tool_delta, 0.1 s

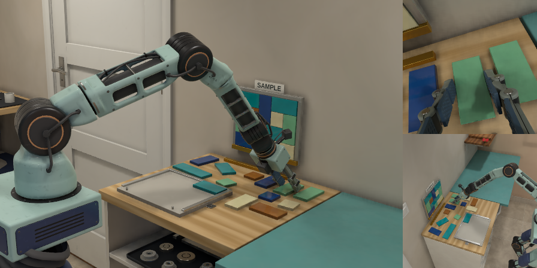R 281 614 1575, 46 75 47, 71 0 -70, 48. Base. Camera 640, 0 28 96, 100 -2 0

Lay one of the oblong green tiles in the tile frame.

R506499492500500500491
